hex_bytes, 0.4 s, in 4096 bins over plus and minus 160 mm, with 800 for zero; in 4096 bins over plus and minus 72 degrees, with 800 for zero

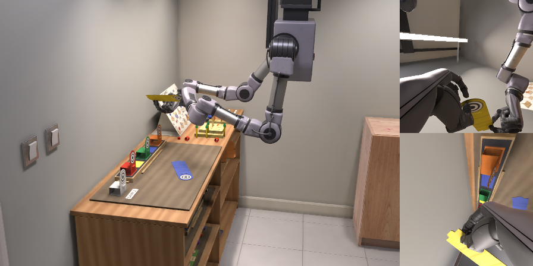R -220 582 2342, -58 -54 -60, -27 83 -48, 0, tips 15 42 124, 21 53 125, 5 52 125, -12 42 56, -28 40 51. L -87 531 2206, -59 25 76, -20 87 -44, 3, tips 16 -33 108, 22 -60 109, 5 -44 74, -11 -40 66, -27 -37 59. Base. Camera 853, 0 31 95, 100 0 0

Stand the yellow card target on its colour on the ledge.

800800800800800800FFF8008008008008008008008008008008008008008008007FF7FE863800800800FFC8017E48017F9849801800800800800800800800800800800800800
